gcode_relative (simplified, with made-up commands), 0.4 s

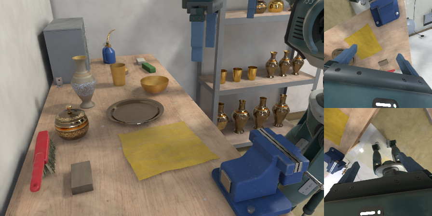R 283 55 362, 0 0 -100, 0 -100 0, 110. L 347 473 336, 0 0 -100, 0 100 0, 110. Camera 232 1009 466, 33 -83 -44, -93 -36 -2

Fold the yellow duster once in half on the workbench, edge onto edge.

T2 G91 G1 X-7.8 Y23.5 Z-48.1 A-2.3 B0.4 C-0.8 S110.0
